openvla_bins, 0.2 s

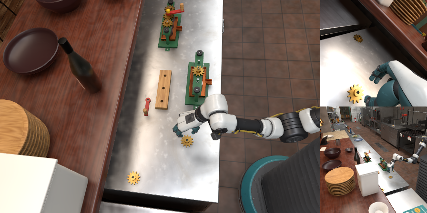R 114 111 1022, 10 44 89, -99 13 4, 36, tips 15 21 124, 24 72 126, 7 72 125, -10 40 66, -22 39 60. Base. Camera 1078, -11 -44 -89

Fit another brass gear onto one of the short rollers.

130 140 148 128 129 127 96 128 128 128 128 128 128 128 128 128 128 128 128 128 128 128 128 128 128
